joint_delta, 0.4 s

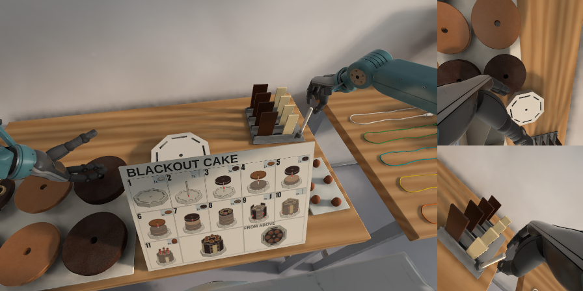R joints 70 58 -80 75 66 -43 24, 581 -412 1009, 0 0 -100, 100 0 0, 18, tips 15 24 124, 16 70 125, 6 43 75. L joints 46 68 -60 112 82 -48 160, 471 232 1050, 55 -79 -27, 16 -22 96, 96, tips 15 12 123, 21 -106 124, 4 -106 125. Torso joints 435. Base. Head -10 52. Camera 106 -13 1485, 61 -11 -79, -18 -98 0

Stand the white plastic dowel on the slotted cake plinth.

R487489490481495524503500t500500500i500500500m500500500 L500500500500500500500500 B500500500
